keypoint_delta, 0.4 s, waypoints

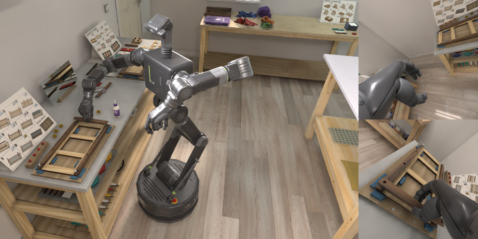R -553 1052 1334, 0 100 1, -15 1 -99, 17, tips 15 31 124, 23 63 125, 6 63 125, -10 37 60, -21 41 53. L -86 757 897, 0 100 0, 93 0 36, 46, tips 15 -16 124, 24 -77 125, 6 -77 125, -10 -40 66, -22 -39 60. Base. Camera 1119, 1 62 79, 100 -1 0

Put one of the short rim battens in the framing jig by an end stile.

R501506500496500486500500514t501517495i499493498m499492496r500500500l500500500 L500500500496499500504500503t500500500i500501500m500499500r500500500l500500499 B500500500
